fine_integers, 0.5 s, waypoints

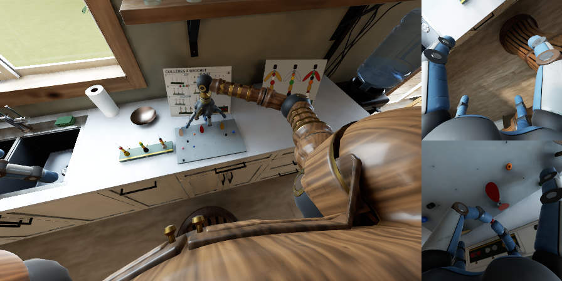R 681 -175 45, 0 0 -100, 100 4 0, 6, tips 0 -13 162, 128 0 171, -1 12 161, -128 0 171. L 265 360 484, 0 0 -100, 15 -99 0, 195, tips 0 110 179, 110 0 179, 0 -110 179, -110 0 179. Base. Camera 102 -20 749, 52 -17 -84, -30 -95 0
68119,-17481,4451,-21793,-22611,-30,609,0,-1335,16165,12821,-17,17071,-58,1234,16136,-12806,-14,17100,26490,36008,48438,31326,2294,-16,19540,0,10977,17882,10984,0,17879,0,-10983,17879,-10979,0,17881,0,0,0

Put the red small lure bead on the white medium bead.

66978,-9542,9846,-21786,-22611,-10,0,0,-1101,16009,11745,-17,17638,2,846,15921,-11848,-14,17597,26493,36029,48435,31319,2292,-16,19540,0,10979,17881,10986,0,17877,0,-10986,17877,-10985,0,17878,1,1,2
